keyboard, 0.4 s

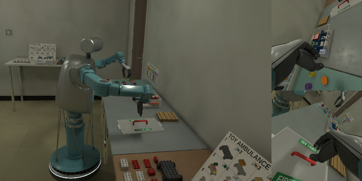R 71 610 1412, 0 100 1, -15 -1 99, 28, tips 15 25 125, 21 68 126, 4 68 125. L -61 512 2064, 0 100 0, -84 0 55, 25, tips 15 -26 125, 21 -66 125, 4 -67 125. Base. Camera 1482, 2 30 95, 100 -7 0

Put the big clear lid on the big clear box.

R> d3 f6 s15 q6 L> a2 w1 x1
